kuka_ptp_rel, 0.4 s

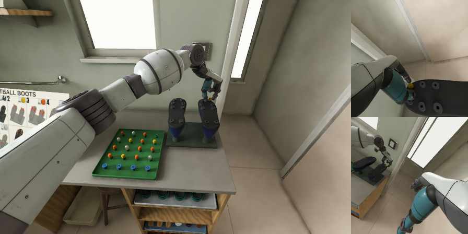R joints 105 82 -17 124 -84 109 -142, 469 -433 469, 0 0 -100, 100 0 0, 119, tips 21 -14 152, 30 130 154, 6 130 155. L joints 113 11 -68 64 81 -67 -13, 902 -145 169, 1 -1 -100, -48 88 -1, 13, tips 22 -34 153, 24 -80 155, 9 -55 87. Torso joints 369. Base. Head 3 36. Camera 243 5 514, 81 4 -59, 5 -100 0

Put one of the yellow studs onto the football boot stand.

R: PTP_REL {A1 -0.03, A2 0.08, A3 0.03, A4 0.02, A5 0.05, A6 -0.06, A7 -0.01}
L: PTP_REL {A1 0.73, A2 -0.20, A3 0.44, A4 -0.11, A5 0.17, A6 -0.82, A7 0.23}
L: GRIP(13.9)
L: SET_middle({middle_x 0.0, middle_y 0.8, middle_z 4.0})
